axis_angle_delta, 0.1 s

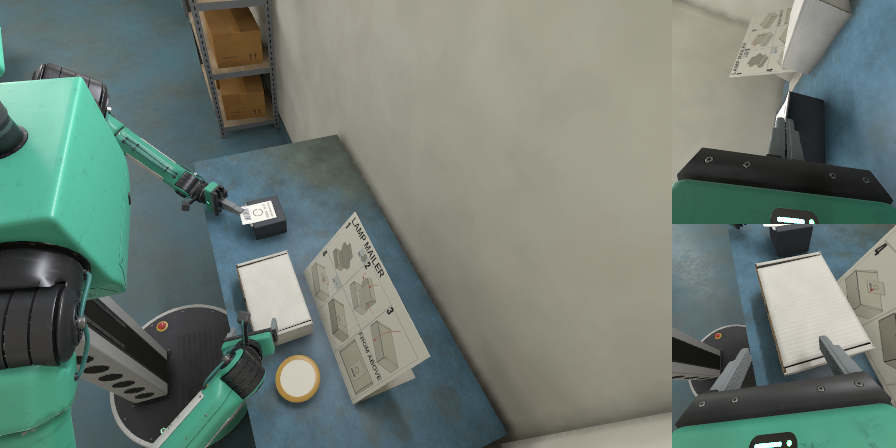R 336 -158 128, 14 69 -71, 99 -6 13, 95. L 346 271 80, 74 -66 -9, -13 -1 -99, 0. Base. Camera 384 -505 1039, 22 55 -81, 96 -28 8

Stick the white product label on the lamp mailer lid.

right position: 0.0 0.0 0.0; rotation: 0.96 0.29 -0.01 0.1
left position: 0.1 -0.1 0.1; rotation: 0.12 0.99 -0.10 0.3; gripper: 0.0
base: 0.0 0.0 0.0
